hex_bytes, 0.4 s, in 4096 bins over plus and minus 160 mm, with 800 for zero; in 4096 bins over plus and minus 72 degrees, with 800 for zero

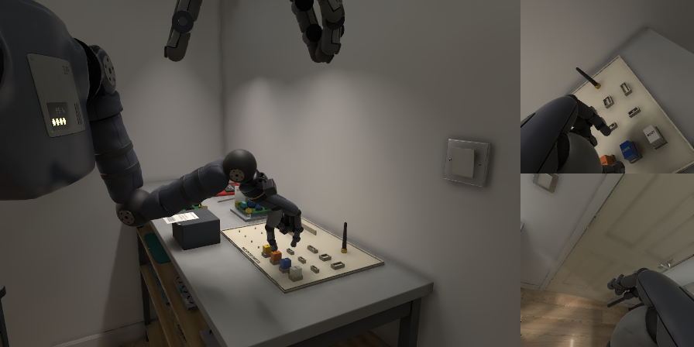R -9 -39 302, 0 100 0, 100 0 6, 96, tips 15 -12 123, 21 106 124, 4 106 125, -13 107 122, -28 104 102. L 55 342 781, 0 100 1, -89 0 -45, 22, tips 15 -21 124, 15 -73 126, 6 -44 74, -10 -40 66, -21 -39 60. Base. Camera 414, 0 21 98, 100 0 0

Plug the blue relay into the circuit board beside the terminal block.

8008008008008008000008008008008008008008008008008008008008008008008477EC848800800800C45800800800800800800800800800800800800800800800800800800
